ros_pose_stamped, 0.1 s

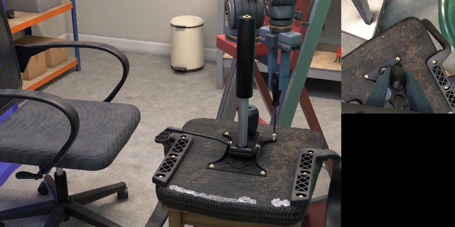R 251 478 819, 0 1 -100, -21 98 1, 33. Camera 1140 1846 1443, -34 -85 -41, -93 38 -2
pose: {position: {x: 0.2510, y: 0.4777, z: 0.8192}, orientation: {x: -0.106, y: 0.994, z: 0.007, w: 0.001}}
gripper: {position: 0.0327}

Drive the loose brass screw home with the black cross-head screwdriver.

pose: {position: {x: 0.2507, y: 0.4768, z: 0.8196}, orientation: {x: -0.352, y: 0.936, z: 0.005, w: 0.004}}
gripper: {position: 0.0231}
